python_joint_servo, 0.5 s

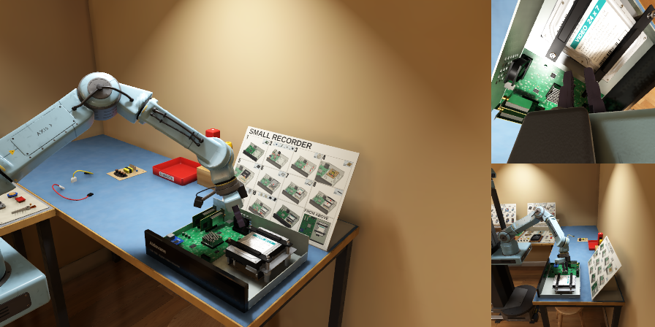R joints 1 58 -44 83 22 42 -18, 618 -326 111, 10 -37 -93, -68 -71 21, 16. Torso joints 537. Base. Camera -118 -935 656, 72 58 -37, 63 -78 2
arm.servo_j([0.012, 1.010, -0.775, 1.457, 0.384, 0.741, -0.307])
arm.gripper.move(0.016)
torso.move(0.537)
base.move(0.000, 0.000, 0.000)

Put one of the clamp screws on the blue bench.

arm.servo_j([0.112, 0.995, -0.767, 1.406, 0.379, 1.061, -0.006])
